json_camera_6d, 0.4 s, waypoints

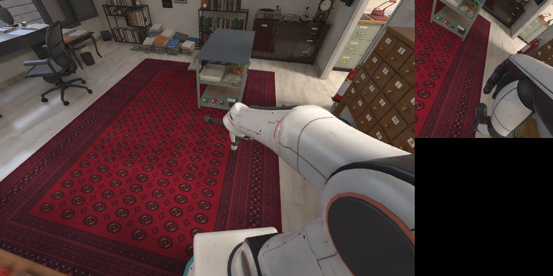R 136 25 782, -1 68 74, 44 -66 61, 13, tips 25 43 154, 25 91 157, 9 62 106, -14 57 94, -30 56 84. Base. Camera 808, 0 -68 -73
{"arm": {"position": [0.136, 0.025, 0.782], "rotation": [-0.899, -0.326, 0.293, 0.438, -0.659, 0.611], "gripper": 0.013, "thumb": [0.025, 0.043, 0.154], "index": [0.025, 0.091, 0.157], "middle": [0.009, 0.062, 0.106], "ring": [-0.014, 0.057, 0.094], "little": [-0.030, 0.056, 0.084]}, "base": [0.000, 0.000, 0.000]}

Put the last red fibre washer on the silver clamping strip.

{"arm": {"position": [0.136, 0.025, 0.781], "rotation": [-0.899, -0.326, 0.293, 0.438, -0.659, 0.611], "gripper": 0.012, "thumb": [0.024, 0.043, 0.154], "index": [0.025, 0.091, 0.157], "middle": [0.009, 0.062, 0.105], "ring": [-0.014, 0.057, 0.093], "little": [-0.030, 0.056, 0.084]}, "base": [0.102, 0.005, 0.234]}
